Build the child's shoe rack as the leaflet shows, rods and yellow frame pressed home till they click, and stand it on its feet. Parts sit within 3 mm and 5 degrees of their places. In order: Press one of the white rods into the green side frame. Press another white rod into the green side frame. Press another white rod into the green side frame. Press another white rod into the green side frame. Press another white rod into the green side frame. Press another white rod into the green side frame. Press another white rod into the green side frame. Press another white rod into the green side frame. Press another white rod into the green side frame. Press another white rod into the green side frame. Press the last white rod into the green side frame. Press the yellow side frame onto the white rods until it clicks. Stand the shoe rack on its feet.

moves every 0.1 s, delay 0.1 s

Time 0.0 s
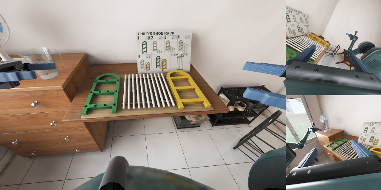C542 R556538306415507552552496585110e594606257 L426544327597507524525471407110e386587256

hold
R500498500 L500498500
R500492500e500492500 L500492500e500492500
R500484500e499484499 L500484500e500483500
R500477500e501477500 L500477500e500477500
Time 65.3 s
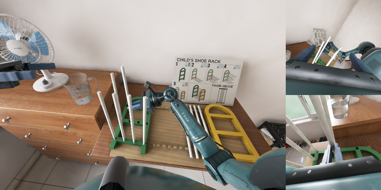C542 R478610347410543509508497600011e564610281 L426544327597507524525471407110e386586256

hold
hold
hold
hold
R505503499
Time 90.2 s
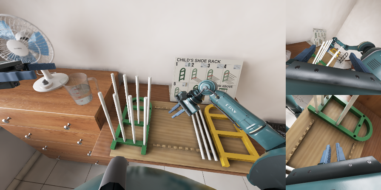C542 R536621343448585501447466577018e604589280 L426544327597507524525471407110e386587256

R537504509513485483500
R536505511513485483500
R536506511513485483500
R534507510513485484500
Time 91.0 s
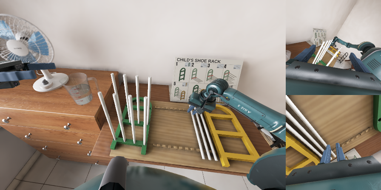C542 R565626351489596524408481533018e614577277 L426544327597507524525471407110e386586256

R518513508513486484500
R513516506511488486500
R509516505508492490500
R504511502504496495500
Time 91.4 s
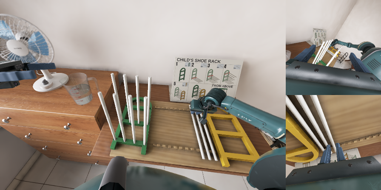C542 R572632354503592540401497513018e617575274 L426544327597507524525471407110e386586256

hold
hold
hold
R500508500
R500515500e495510498
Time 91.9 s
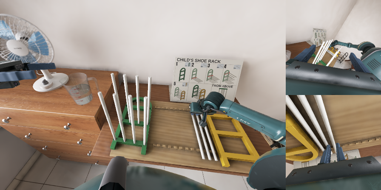C542 R572634355504591542401500511018e617576273 L426544327597507524525471407110e386586256

R500519500
R500516500
R500512500
R500508500
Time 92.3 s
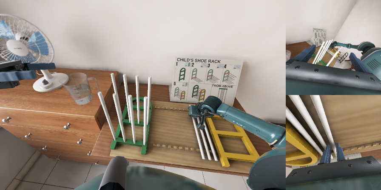C542 R572641355504591542401500511018e615580273 L426544327597507524525471407110e386586256

hold
hold
R500500500500500500483
hold
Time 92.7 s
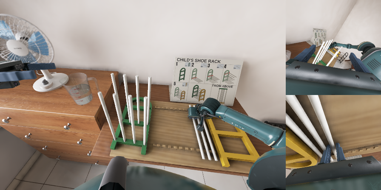C542 R572643355504591542401500511018e615580273 L426544327597507524525471407110e386586256

hold
hold
hold
hold
R499491500
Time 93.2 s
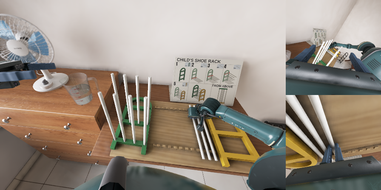C542 R572643355504591542401500511011e615580273 L426544327597507524525471407110e386586256

R499483500500501500500
R499484501498503503500
R499490501494506507500
R498490503491510512500
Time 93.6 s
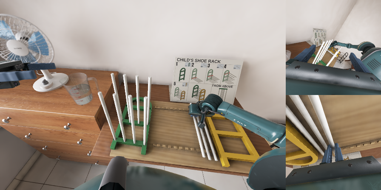C542 R572638355503592540401497514011e615579273 L426544327597507524525471407110e386586256

R496488504488514516500
R493486505487515517500
R490484507487515517500
R486482508487515517500
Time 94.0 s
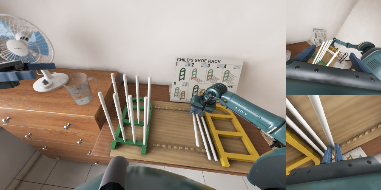C542 R570632357488596524408480535011e613579277 L426544327597507524525471407110e386586256

R483480510487515518500
R478479511488515517500
R472479513488515517500
R466479514487515517500
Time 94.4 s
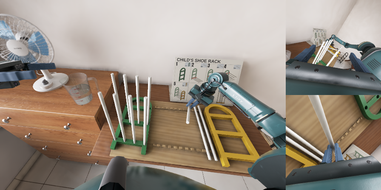C542 R562624361468594511426468559011e608580284 L426544327597507524525471407110e386586256

R460479515487515517500e472508523
R454480515487515516500e469508522
R448481515487515517500e468507521
R443483516488515517500e466507519
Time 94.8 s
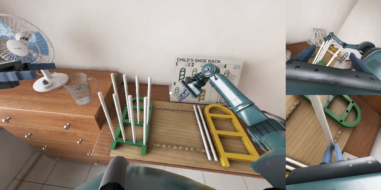C542 R544615368447585503450466579011e596584294 L426544327597507524525471407110e386587256

R438486515488515517500
R434489514487516517500
R432491512487516517500
R432494510488515517500
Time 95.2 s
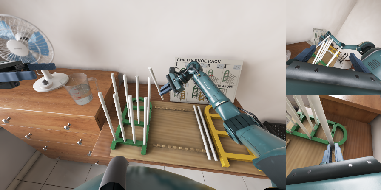C542 R518609374428570502477473594011e581587302 L426544327597507524525471407110e386587256

R433497508488515517500e461514502
R436501506487516516500e462516497
R440504504488515516500e464517493
R448505501491512513500e469514492
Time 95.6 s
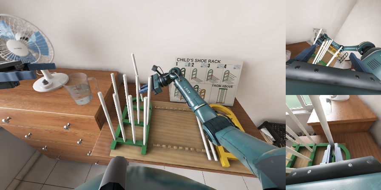C542 R490608377415551509504489599011e565591303 L426544327597507524525471407110e386586256

R454507499493509510500
R460508498496505505500
R466509497
R480505498500501500500
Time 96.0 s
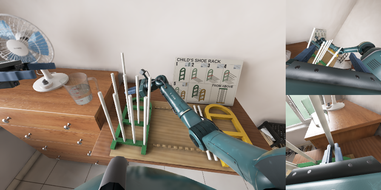C542 R471611377410541514515500599011e553595301 L426544327597507524525471407110e386586256

hold
R501500499
hold
hold
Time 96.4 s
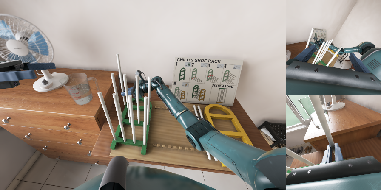C542 R467611376410541515516499599011e550595301 L426544327597507524525471407110e385586256

R506502500
R511504501
R509506500
R503507500
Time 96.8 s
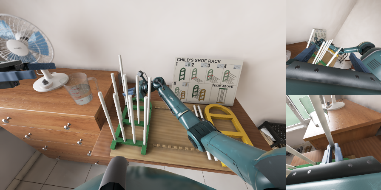C542 R470612377410541515516499599011e551596301 L426544327597507524525471407110e386586256

R500509500
R500510500
R500511499
R500512499
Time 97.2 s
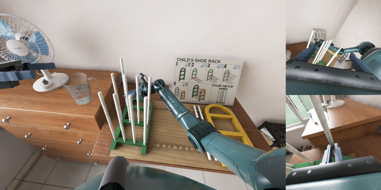C542 R471616376410541514516499599011e551596300 L426544327597507524525471407110e386586256

R500515499500500499500
R500516500500500498500
R500517500499500497500
R500522500
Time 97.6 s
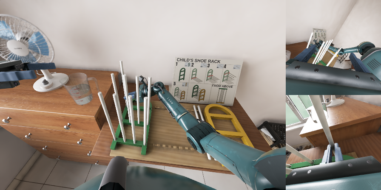C542 R470619377410541515516499599011e550597301 L426544327597507524525472407110e385586256

R501523499
R501521500
R501514500
R500506500498500498500
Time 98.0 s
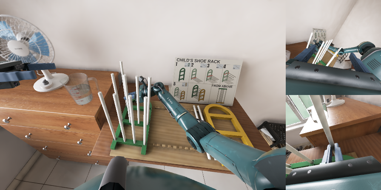C542 R470620377410540515515498599011e550596301 L426544327597507524525472407110e385587257

R500498501499500499500
R500493501499500500500
R499491501e497498500
hold
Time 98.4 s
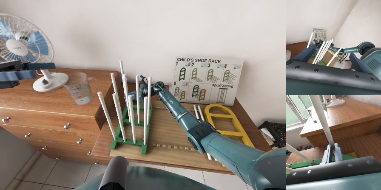C542 R471618376410540515515498599011e551597300 L426544327597507524525471407110e386586256

hold
hold
R501499501
hold
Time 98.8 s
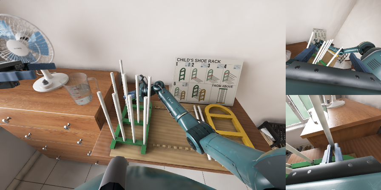C542 R470618376410540515515498599011e550597299 L426544327597507524525471407110e386586255

hold
hold
R500504499
R500508499499500500516
R500507499
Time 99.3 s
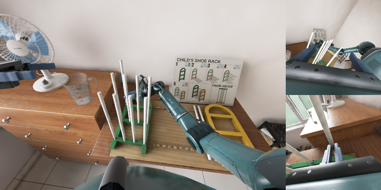C542 R470619377410540515515498599011e550597300 L426544327597507524525471407110e386586256

hold
hold
R502501500
R513500498502497496500
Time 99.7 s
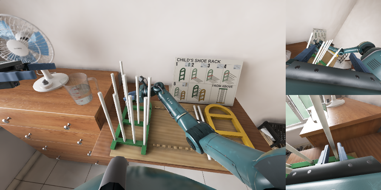C542 R470620377410540514515499599027e550597300 L426544327597507524525471407110e386586256

R525499495505494492500
R533499493509489488500
R535500492512486485500
R538500493513485484500
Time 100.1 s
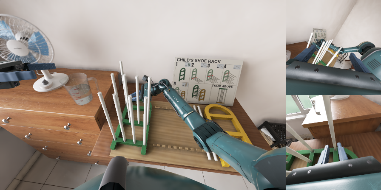C542 R481620374414551509503488599027e556596300 L426544327597507524525471407110e386587256

R541500492513484483500
R544500491513484483500
R546500490513485483491e528493499
R550501489512485483500e530494496
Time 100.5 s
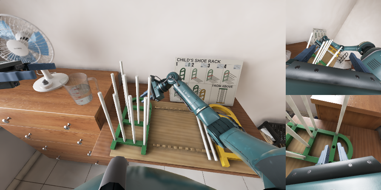C542 R499620371428570503476472593027e568592302 L426544327597507524525471407110e386586256

R553501489512485483500
R555502489513485483500
R556502488513485483500
R557503487512485483500
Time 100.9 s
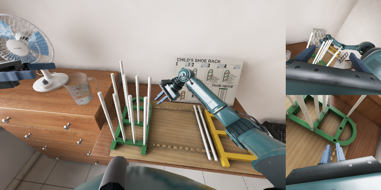C542 R521620366447585504449465579018e583589299 L426544327597507524525471407110e386586256

R557503488512485483500
R556504488513484483500e535488480
R554504489513484482500e533488478
R551506490512485482500
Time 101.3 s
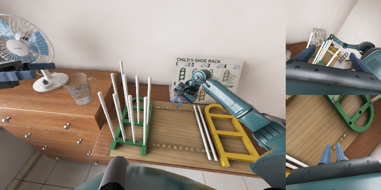C542 R545622360468594512425467557018e599584292 L426544327597507524525471407110e386586256

R548507491512485483500
R545508492513485483500
R542509492513485483500
R537511494513485483500
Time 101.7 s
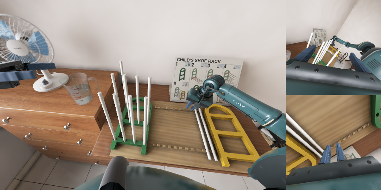C542 R565625357489596525408480534018e612577282 L426544327597507524525471407110e386586256

R533513495512486483500
R525517496510489486500
R518520497507491490500
R510514498504495495500
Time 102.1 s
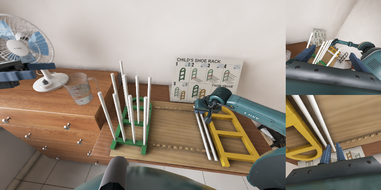C542 R578633354504591541401499512018e620570273 L426544327597507524525471407110e386586256

hold
hold
R499500500
R499502500
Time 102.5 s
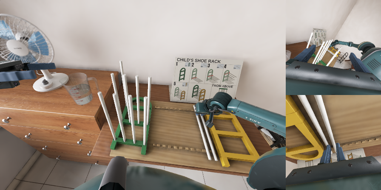C542 R579634354504591542401500510018e621569272 L426544327597507524525471407110e386586256

R500508500
R500515500
R500518500
R501517500
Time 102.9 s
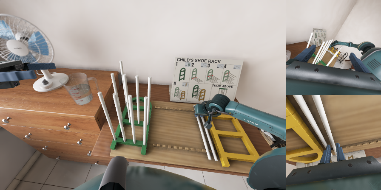C542 R579639354504591542401500511018e619572272 L426544327597507524525471407110e386586256

R500512500
R500508500
hold
hold
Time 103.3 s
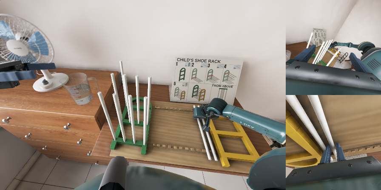C542 R579643354504591542401500511018e619574272 L426544327597507524525471407110e386586256

R500500500500500500483
hold
hold
hold
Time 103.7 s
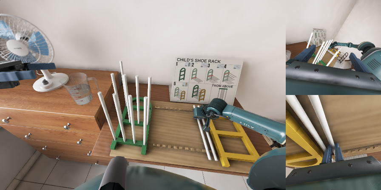C542 R579643354504591542401500511011e619574272 L426544327597507524525471407110e386586256

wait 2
R500491500
R500483500500501500500
R499483500498503503500
R498489499494506507500
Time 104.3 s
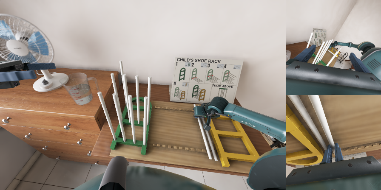C542 R579639354505591542401500511011e619572272 L426544327597507524525471407110e386586256

R497490498491511512500
R495488498488514516500
R492485498487515517500e496503505
R489483499487515518500
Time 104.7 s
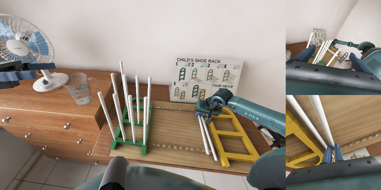C542 R577634353493596528406484529011e619571274 L426544327597507524525471407110e386586256

R486481500487515517500
R483479502487515517500
R477477504487515517500
R472477506487515517500
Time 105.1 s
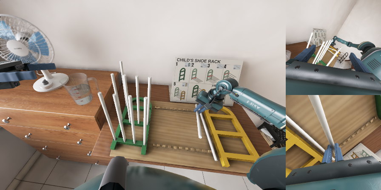C542 R572627353476596515418472550011e617573277 L426544327597507524525471407110e386587256

R465477508487515517500
R460478509488515517500
R454479511488516517500
R449481513487516517500
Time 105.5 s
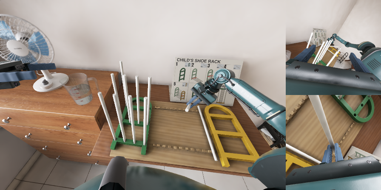C542 R558617357455589505440466572011e610577284 L426544327597507524525471407110e386587255

R445484515487515517500
R441487516488515517500
R440492515488515517500
R441496515488515517500e466519512
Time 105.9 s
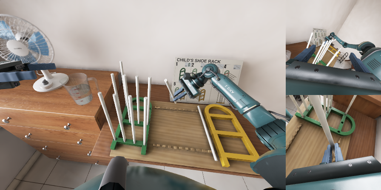C542 R535610363435576502467469589011e599582293 L426544327597507524525471407110e386587255

R442499514487516518500e465520509
R446502513487516517500e468519504
R451504512487516517500e470519500
R457506510488515516500
